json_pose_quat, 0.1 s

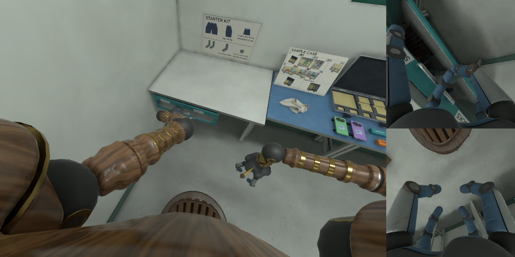R 367 -265 884, -1 0 -100, 100 -4 -1, 70, tips 0 -45 179, 45 0 179, 0 44 179, -45 0 178. L 822 243 696, 61 -31 -73, -77 0 -64, 0, tips 0 13 179, 132 0 169, 1 0 170, -131 0 169. Base. Head 10 58. Camera 103 10 1695, 52 9 -85, 18 -98 0
{"right": {"position": [0.367, -0.265, 0.884], "rotation": [0.002, -0.721, -0.693, 0.002], "gripper": 0.070, "thumb": [0.000, -0.045, 0.179], "index": [0.045, 0.000, 0.179], "middle": [0.000, 0.044, 0.179], "ring": [-0.045, 0.000, 0.178]}, "left": {"position": [0.822, 0.243, 0.696], "rotation": [0.132, -0.618, 0.695, -0.341], "gripper": 0.000, "thumb": [0.000, 0.013, 0.179], "index": [0.132, 0.000, 0.169], "middle": [0.001, 0.000, 0.170], "ring": [-0.131, 0.000, 0.169]}, "base": [0.000, 0.000, 0.000], "head": [0.176, 1.014]}

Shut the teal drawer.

{"right": {"position": [0.368, -0.265, 0.883]}, "left": {"position": [0.834, 0.238, 0.698], "rotation": [0.127, -0.618, 0.698, -0.339], "gripper": 0.003, "thumb": [0.000, 0.010, 0.177], "middle": [0.001, -0.012, 0.177]}, "head": [0.173, 1.014]}
